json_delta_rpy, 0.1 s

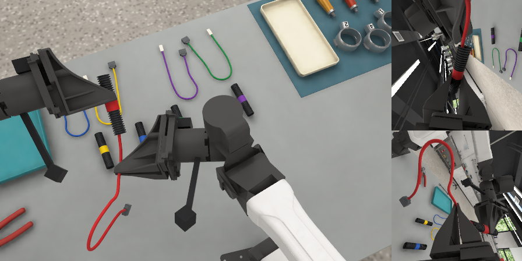R 277 -55 281, 22 97 -14, 28 8 96, 3. L 394 -56 315, 22 -96 -17, 43 26 -87, 20. Camera 154 -147 760, 32 -8 -94, -22 -98 1

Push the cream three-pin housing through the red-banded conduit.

{"right": {"position": {"x": 0.1, "y": -0.1, "z": -0.4}, "rotation": {"roll": 0.1, "pitch": 0.8, "yaw": -0.1}, "grip": 0.00}, "left": {"grip": 0.21}}
